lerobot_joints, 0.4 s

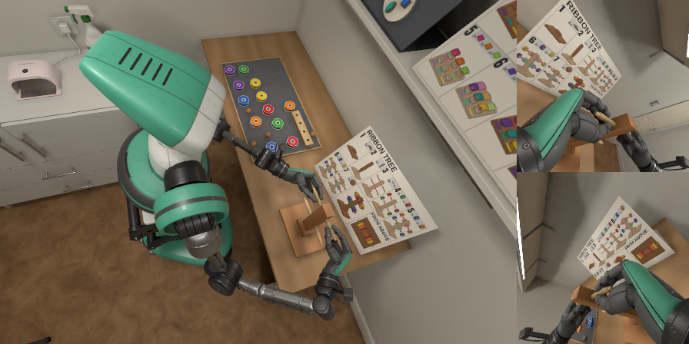R joints 16 30 40 102 103 -89 45, 456 -357 1033, 5 100 0, 98 -5 -20, 3, tips 15 36 124, 24 53 125, 6 56 125, -10 43 56, -22 42 51. L joints 41 2 -57 112 -2 -45 128, 455 -243 1029, 10 -99 3, -98 -9 20, 2, tips 16 -37 124, 24 -57 126, 6 -50 125, -10 -43 56, -22 -42 51. Torso joints 199. Base. Camera 92 -413 1783, 24 37 -90, 94 -30 13
{"right_j1.pos": 16.5, "right_j2.pos": 29.6, "right_j3.pos": 40.4, "right_j4.pos": 102.4, "right_j5.pos": 102.8, "right_j6.pos": -88.9, "right_j7.pos": 45.1, "right_grip.pos": 3, "right_thumb_x.pos": 14.9, "right_thumb_y.pos": 36.4, "right_thumb_z.pos": 123.9, "right_index_x.pos": 23.6, "right_index_y.pos": 53.5, "right_index_z.pos": 125.3, "right_middle_x.pos": 5.8, "right_middle_y.pos": 55.6, "right_middle_z.pos": 124.9, "right_ring_x.pos": -10.5, "right_ring_y.pos": 43.1, "right_ring_z.pos": 55.7, "right_little_x.pos": -22.1, "right_little_y.pos": 41.8, "right_little_z.pos": 51.2, "left_j1.pos": 40.9, "left_j2.pos": 2.4, "left_j3.pos": -56.6, "left_j4.pos": 111.7, "left_j5.pos": -1.7, "left_j6.pos": -44.6, "left_j7.pos": 128.1, "left_grip.pos": 2, "left_thumb_x.pos": 15.9, "left_thumb_y.pos": -36.7, "left_thumb_z.pos": 123.5, "left_index_x.pos": 24.4, "left_index_y.pos": -57.4, "left_index_z.pos": 125.6, "left_middle_x.pos": 6.4, "left_middle_y.pos": -50.3, "left_middle_z.pos": 124.6, "left_ring_x.pos": -10.1, "left_ring_y.pos": -42.7, "left_ring_z.pos": 55.7, "left_little_x.pos": -21.9, "left_little_y.pos": -41.8, "left_little_z.pos": 51.0, "t1.pos": 199.2, "forward.pos": 0.0, "left.pos": 0.0, "turn_left.pos": 0.0}

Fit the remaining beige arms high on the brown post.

{"right_j1.pos": 16.5, "right_j2.pos": 29.9, "right_j3.pos": 40.4, "right_j4.pos": 102.4, "right_j5.pos": 102.8, "right_j6.pos": -88.9, "right_j7.pos": 45.6, "right_grip.pos": 10, "right_thumb_x.pos": 14.9, "right_thumb_y.pos": 33.8, "right_thumb_z.pos": 123.9, "right_index_x.pos": 23.8, "right_index_y.pos": 57.5, "right_index_z.pos": 125.3, "right_middle_x.pos": 5.8, "right_middle_y.pos": 58.2, "right_middle_z.pos": 125.0, "right_ring_x.pos": -10.2, "right_ring_y.pos": 42.8, "right_ring_z.pos": 55.7, "right_little_x.pos": -21.6, "right_little_y.pos": 41.7, "right_little_z.pos": 51.2, "left_j1.pos": 41.3, "left_j2.pos": 2.5, "left_j3.pos": -56.8, "left_j4.pos": 111.8, "left_j5.pos": -1.9, "left_j6.pos": -44.7, "left_j7.pos": 128.4, "left_grip.pos": 9, "left_thumb_x.pos": 15.9, "left_thumb_y.pos": -34.3, "left_thumb_z.pos": 123.6, "left_index_x.pos": 23.5, "left_index_y.pos": -61.2, "left_index_z.pos": 125.8, "left_middle_x.pos": 6.5, "left_middle_y.pos": -53.4, "left_middle_z.pos": 124.7, "left_ring_x.pos": -10.2, "left_ring_y.pos": -42.9, "left_ring_z.pos": 55.3, "left_little_x.pos": -21.1, "left_little_y.pos": -41.0, "left_little_z.pos": 51.8, "t1.pos": 198.8, "forward.pos": 0.0, "left.pos": -0.1, "turn_left.pos": 0.0}
